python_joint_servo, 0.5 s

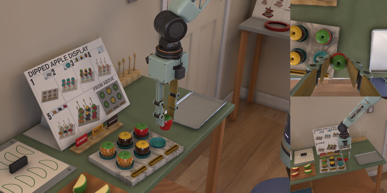R joints -27 33 106 -1 42 66, 677 327 105, -1 -2 -100, -61 -79 2, 50. Torso joints 39. Base. Camera 687 1727 918, 4 -88 -47, -100 -6 3
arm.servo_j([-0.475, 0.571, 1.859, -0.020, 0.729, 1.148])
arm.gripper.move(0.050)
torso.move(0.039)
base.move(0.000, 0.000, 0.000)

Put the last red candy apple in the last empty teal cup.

arm.servo_j([-0.521, 0.628, 1.770, -0.002, 0.744, 1.178])
arm.gripper.move(0.042)
